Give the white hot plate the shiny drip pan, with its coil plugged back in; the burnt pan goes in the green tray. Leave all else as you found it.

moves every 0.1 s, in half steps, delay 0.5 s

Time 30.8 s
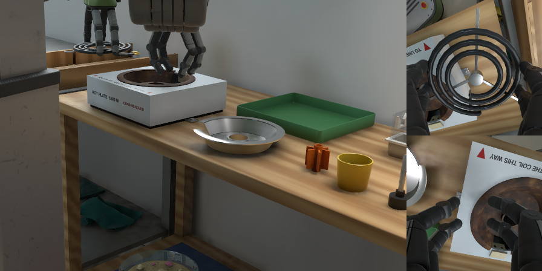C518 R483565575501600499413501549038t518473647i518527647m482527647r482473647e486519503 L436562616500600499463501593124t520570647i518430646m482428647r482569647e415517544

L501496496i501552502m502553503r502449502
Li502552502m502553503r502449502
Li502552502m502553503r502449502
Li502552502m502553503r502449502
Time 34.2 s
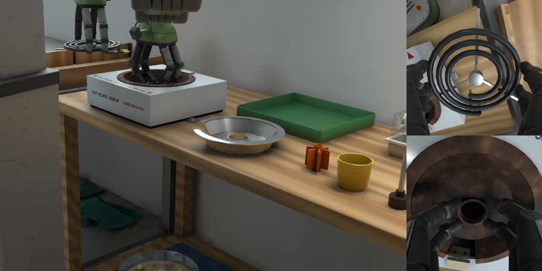C518 R474578590500600500412500548028t518477646i518521646m482520646r482477646e482522513 L432562619500600500463500593124t519570647i518430646m482429647r482569647e414515545

R525432491 Li503552502m503553502r503448501
R551446486 Li503552502m503553502r503448501
R581474484 Li503552502m503553502r503448501
R600498479 Li503552502m503553502r503448501
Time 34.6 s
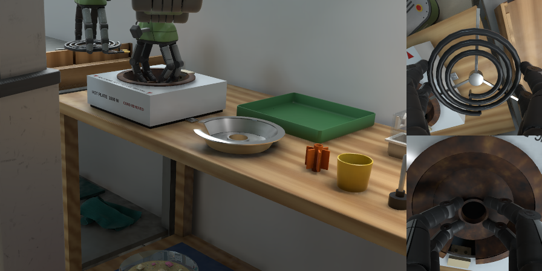C518 R475575590500600500412500548027t519478646i518521646m482520646r482477646e482520513 L432562619500600500463500593124t519570647i518430646m482429647r482569647e414515545

R606502478 Li503552502m503553502r503448501
R603502478 Li503552502m503553502r503448501
R602502480 Li503552502m503553502r503448501
R603504478e545494494 Lt497467503i503552502m503553502r503448501
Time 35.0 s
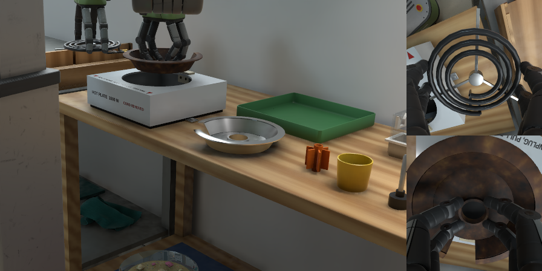C518 R482563588500600500412500548027t519478646i518521646m482520646r482477646e487516512 L432562619500600500463500593124t519570647i518430646m482429647r482569647e414515545

R603504478e545492494 Li503552502m503553502r503448501
R603504478e545494497 Lt497467504i503552502m503553503r503448501
R601508477e545496497 Li503551502m503553502r503448501
R600516479e546496500 Li503551502m503553502r503448501
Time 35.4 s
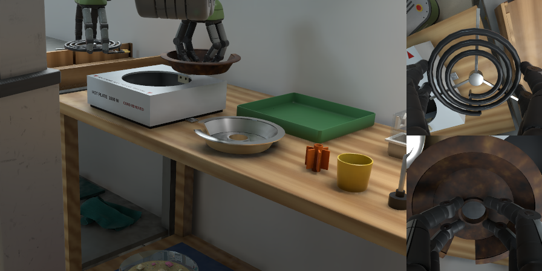C518 R505564584500600500412500548027t519478646i518521646m482520646r482477646e497517509 L432562619500600500463500593124t519570647i518430646m482429647r482569647e414515545

R597524479 Li503551502m503553502r503448501
R594532479 Li503551502m503553503r503448501
R590538481 Li503551502m503553502r503448501
R577538482 Li503551502m503553502r503448501
